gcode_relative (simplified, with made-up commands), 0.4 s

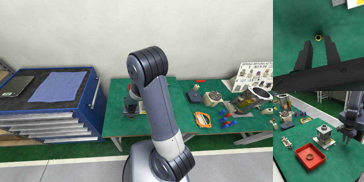R 357 168 38, 0 1 -100, 0 -100 -1, 25. Base. Head -3 50. Camera 18 150 753, 64 -3 -77, -5 -100 0

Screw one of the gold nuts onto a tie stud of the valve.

G91 G1 X1.3 Y0.6 Z-22.3 A0.0 B-0.2 C0.2 S24.7
